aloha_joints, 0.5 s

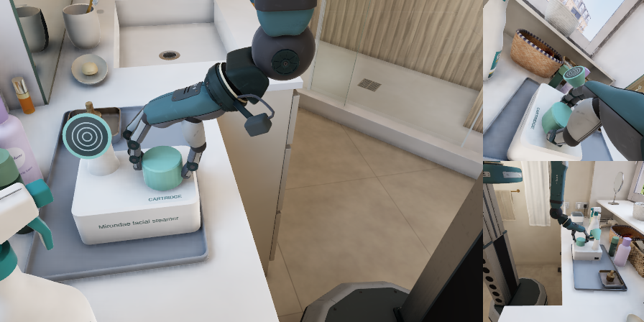R joints 5 79 106 -54 7, 564 -22 954, 22 6 -97, 96 -18 21, 51, tips 16 14 124, 24 80 126, 7 80 125. Torso joints 976. Base. Camera 498 415 1344, -8 -75 -66, -100 8 4
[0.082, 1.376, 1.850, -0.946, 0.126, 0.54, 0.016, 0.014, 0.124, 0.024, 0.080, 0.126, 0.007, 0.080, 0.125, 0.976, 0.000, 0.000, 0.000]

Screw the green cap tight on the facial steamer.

[0.099, 1.426, 1.847, -1.051, 0.437, 0.38, 0.017, 0.035, 0.121, 0.023, 0.068, 0.124, 0.006, 0.068, 0.122, 0.976, 0.000, 0.000, 0.000]
